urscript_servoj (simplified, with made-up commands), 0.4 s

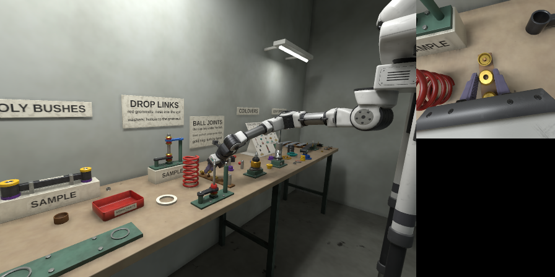R joints 20 86 -107 91 -136 65 86, 873 224 787, 64 1 -77, 1 -100 0, 34. Torso joints 620. Base. Camera 192 983 1119, 67 -73 -15, -74 -68 2
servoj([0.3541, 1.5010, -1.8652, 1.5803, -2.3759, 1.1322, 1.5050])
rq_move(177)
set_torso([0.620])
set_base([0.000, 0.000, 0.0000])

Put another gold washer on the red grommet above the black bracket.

servoj([0.3693, 1.6456, -1.7459, 1.6702, -2.2140, 1.2435, 1.4582])
rq_move(200)
set_torso([0.619])
